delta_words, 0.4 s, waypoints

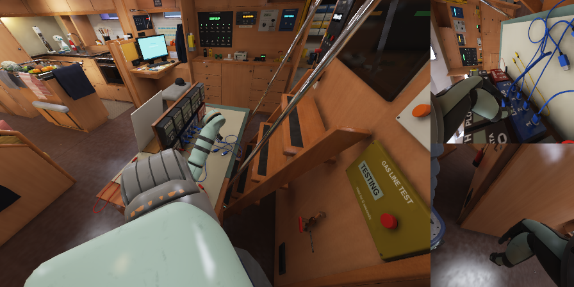R 270 879 -325, 0 100 0, 79 0 61, 13, tips 13 22 105, 13 57 105, 6 37 62. L -89 471 622, -64 75 19, -27 1 -96, 4, tips 13 -27 104, 13 -50 105, 6 -37 53. Base. Head 62 42. Camera 1489, -2 68 73, 100 3 0

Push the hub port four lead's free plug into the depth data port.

R right 0t500499500i500500500m500500500 L left 54 up 5 away 5 tipaway 3 ccw 3 tipleft 4 close 4t502484495i503516494m500500500 B500500500
